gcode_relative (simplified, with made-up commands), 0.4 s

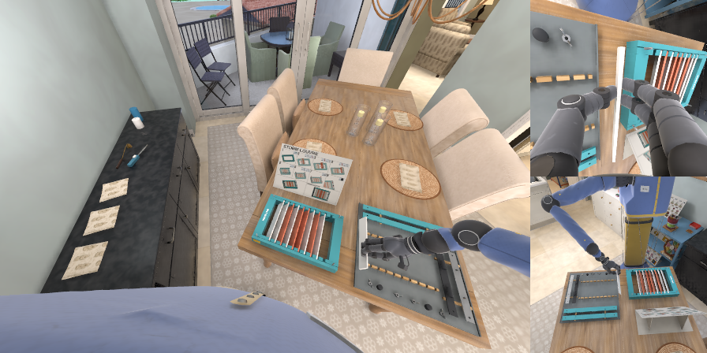R 540 -313 139, -3 48 -88, 1 88 48, 1, tips 0 -12 176, 15 12 178, -15 12 178. Base. Camera 128 18 975, 61 24 -76, 35 -94 -1

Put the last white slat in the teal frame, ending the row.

G91 G1 X-4.3 Y84.6 Z-3.8 A7.2 B0.3 C0.2 S0.4
